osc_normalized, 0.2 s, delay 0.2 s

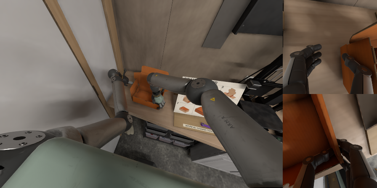R 589 -1 42, 3 -20 -98, -35 -92 18, 1, tips 0 3 136, 23 16 147, 0 22 147, -23 7 143. L 720 295 104, 53 -27 -81, -20 -96 18, 56, tips 0 43 146, 23 -31 147, 0 -31 147, -23 -31 146. Base. Camera 126 21 718, 62 17 -77, 26 -97 0

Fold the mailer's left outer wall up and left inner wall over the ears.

[0.000, 0.000, 0.000, 0.000, 0.000, 0.000, 1.00, 0.000, 0.000, 0.000, 0.000, 0.000, 0.000, 0.000, 0.000, 0.000, 0.000, 0.000, 0.000, -0.023, -0.071, -0.049, -0.204, 0.080, 0.102, 0.23, 0.000, -0.028, 0.000, 0.000, 0.000, 0.000, 0.000, 0.000, 0.000, 0.000, 0.000, 0.000, 0.000, 0.000, 0.000]
